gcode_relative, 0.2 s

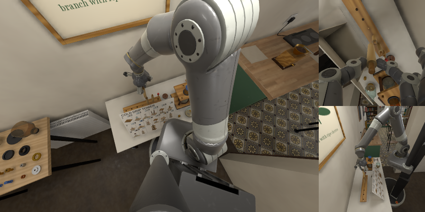R 339 396 328, 1 1 -100, 100 4 1, 16, tips 0 -21 175, 30 97 175, 0 18 177, -30 103 173. Base. Head 17 69. Camera -7 173 995, 35 10 -93, 29 -96 0

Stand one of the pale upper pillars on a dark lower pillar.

G91 G1 X16.8 Y-41.9 Z32.6 A0.0 B0.0 C0.0 S1.0
M100 (ring) 0.0 0.8 -1.6
